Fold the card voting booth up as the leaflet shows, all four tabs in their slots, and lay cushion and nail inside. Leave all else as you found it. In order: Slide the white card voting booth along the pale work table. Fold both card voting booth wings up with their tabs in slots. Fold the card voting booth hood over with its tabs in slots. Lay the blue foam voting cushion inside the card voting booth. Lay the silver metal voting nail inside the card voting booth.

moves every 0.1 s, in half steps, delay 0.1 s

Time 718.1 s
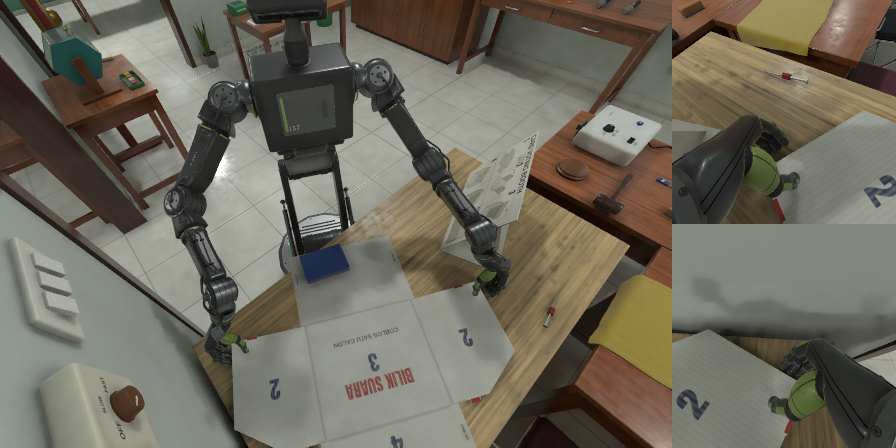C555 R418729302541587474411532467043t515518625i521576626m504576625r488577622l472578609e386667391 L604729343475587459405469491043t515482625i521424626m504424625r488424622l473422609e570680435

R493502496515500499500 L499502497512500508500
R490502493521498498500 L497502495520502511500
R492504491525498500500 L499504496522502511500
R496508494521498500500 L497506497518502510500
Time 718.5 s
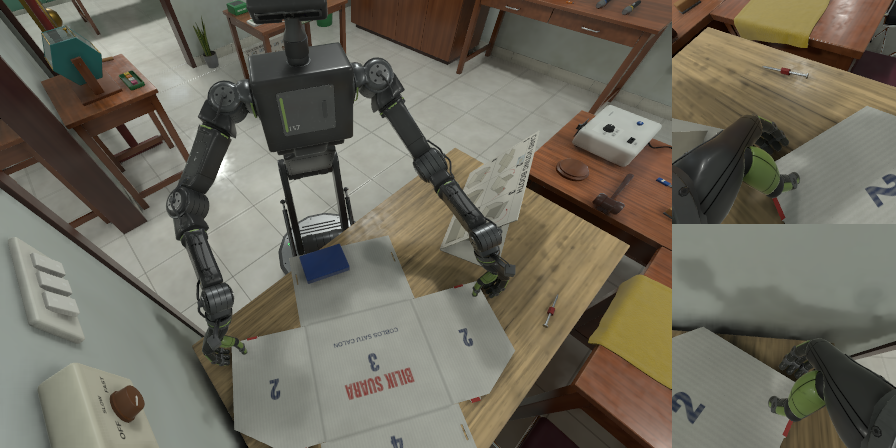C555 R417730301542589485412537470043t515518625i521576626m504576625r488577622l472578609e392665386 L604730342469590468407464489043t515482625i521424626m504424625r488424622l473422609e568674426

R501510498515498499500 L494508498514502509500
R505506504509500499500 L489506501509500505500
R511502506 L485500500
R512502508502500501500 L483500501
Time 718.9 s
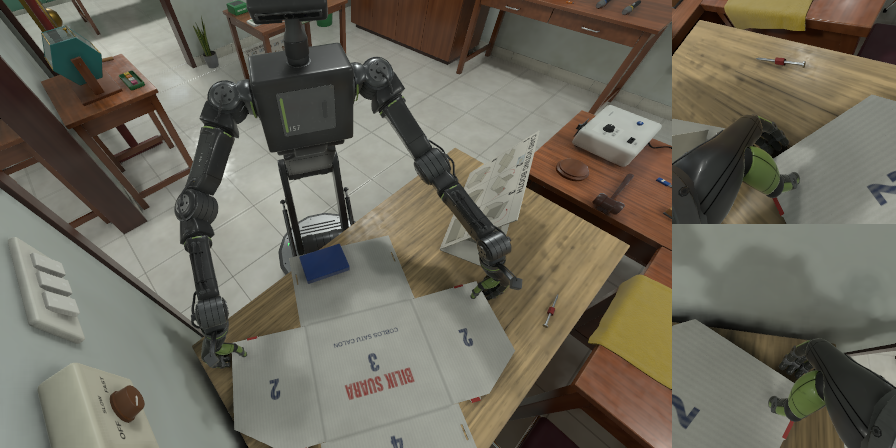C555 R418732300543590495413541473043t515518625i521576626m504576625r488576622l472578609e398663383 L602732342464590477409460486043t515482625i521424626m504424625r488424621l473422609e566669421

R515500507 L484498499
R513488506 L485486500
R509474505496500499500t500501500i500499500m499499501r499500500l500499500 L489474501t500499500i500501500m500500501r500501500l500501500
R506462506r500499500 L491460501496500499500
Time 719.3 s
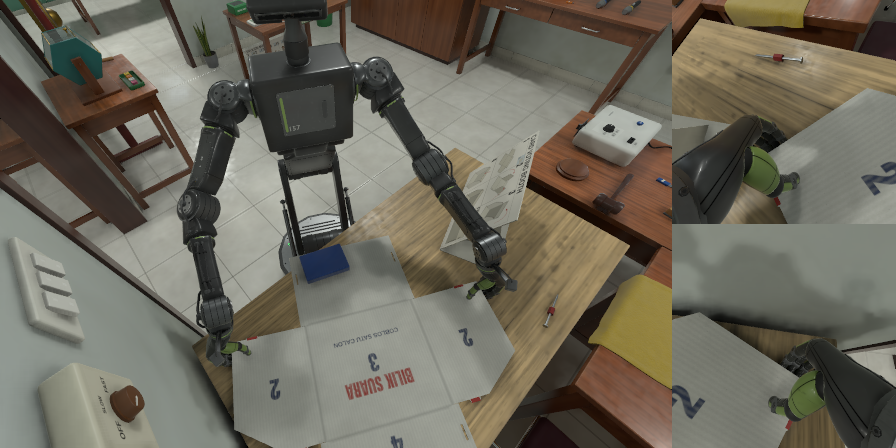C555 R420731301543590495412540473043t515518625i521576626m504576625r488576622l472578609e397663384 L599731341464590477409460486043t515482625i521424626m504424625r488424621l473422609e566670422

R510454507494500500500t500502500m499500500r500496500l500496500e479486500 L491454503494500500500t500498500r500504500l500504500e514504515
R514446509492500499500t500506499i500497499m500499499r500494500l500495500 L487446502492500498500t500494499i500503499m500501499r500505500l500505500
R516442509490500499500t500501500i500499500r500496500 L483442501490500497500t500489498i500506499m500503499
R516448509490500499500t500505499i500497499m501497499r500496500l500497500 L481448500490500497500t501484497i500509499m500504499l500501500
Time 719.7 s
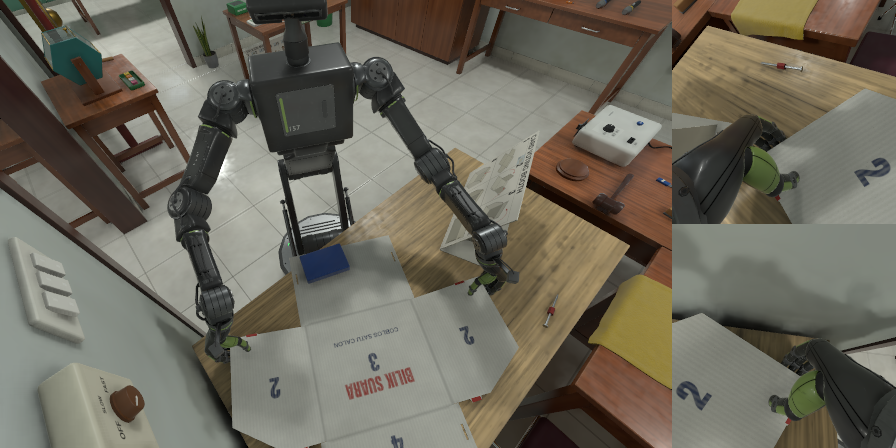C555 R423721302543590491412539471039t515522624i521576625m503575625r487572622l472574609e391661385 L597720341466590473409461487038t515478624i521425625m504425625r488428621l473425609e569673426

R512458508492500499500t501509498i500494499m501496499r500498500 L484458499490500497500t501486497i500508499l500501500
R509476505494500498500t501515497i500491499m500495500l500498500 L489476501t499508502i500499501m500500501r500497500l500498500
R503490503t500496501i500498501m500501501r500504500l500503500
Rt499491502m500502501 Lt499513502m500499500
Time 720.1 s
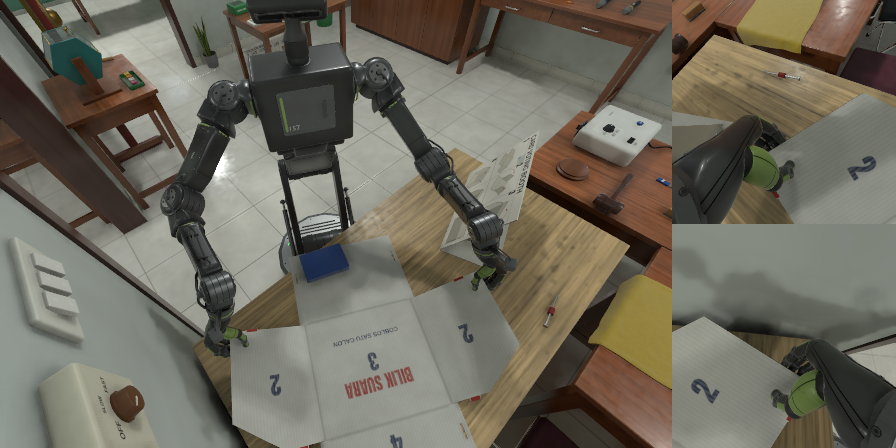C555 R425714303544589485413538469024t516532622i521571625m504570624r487569622l472572609e388660385 L594713341467589468408462489028t515471623i521428625m504427625r488428621l473426609e569674428

hold
hold
R512478508494502500500t500499500i500497500m500499500r500499500l500499500 L487478500495500496500t500498500i500502499r500505500l500505500
R527458513487502500500t500501500i500497499m500499500r500495500l500496500 L473458500487500494500t500497500m500503500r500504500l500503500
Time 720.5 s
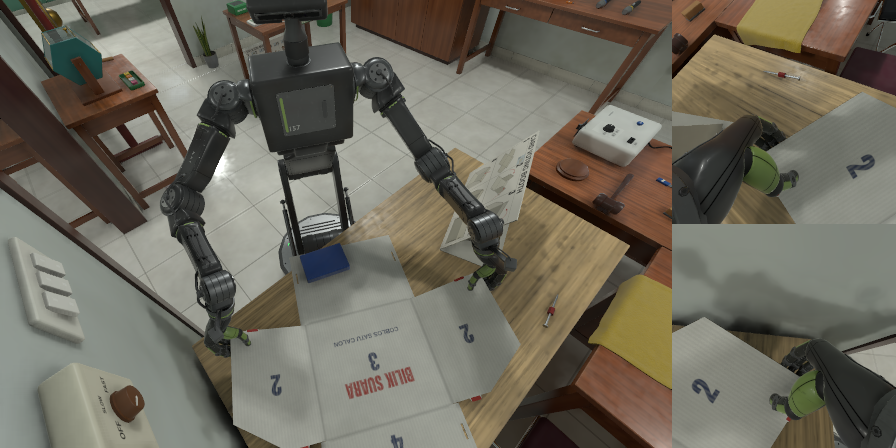C555 R425713303544589485413538470037t515521624i521574626m504573625r487573622l472575609e388660386 L594713340467589468408462489038t515479624i521425626m504427625r488426621l473425609e569675428

R540442519483502501500t501508499i500494499m500498500r500493500l500494500 L459442497484498491500t501491499i500508499m500502500r500505500l500505500
R548434522480502502500t501517497i500489498m500497499r500495500 L449436496484498491500t502480495i500514498m500505499
R557436520480502502500t503528491i500483496m500493498 L440438491485498489500t503469489i499520496m500507498
R565442519484504503500t503528489i499483495m500493497e526490483 L432442489487498489500t503471487i499518494m501508497
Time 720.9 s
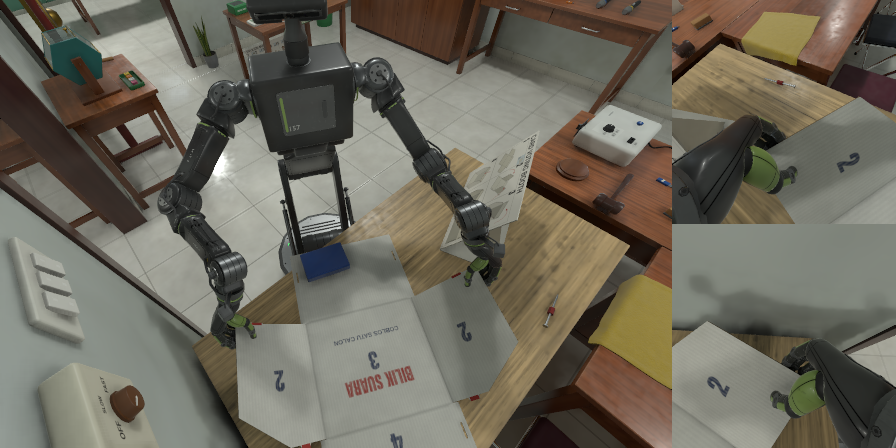C555 R434701306542586472412532466022t516533623i521568625m504570625r487567622l472570609e387660386 L585700339474587457406468492018t516465622i521433625m504431624r488432621l473430609e567678430

R574450519487504508500t503524488i499484495m500493498e543488476 L427448485491496489500i500513495
R577454521488506511500t502517490i499486495m500495498e559490475 L423456484494494486500t502487493i500513495m500504499
R577464521489508513500t502514492i500485494e571492474 L421466483497492482500t501489494
R574474517493508515500t502518490i500479492m500492498r500494500l500493500e577490476 L425474484499492483500t502483492i499521493m500508499r500507500l500507500
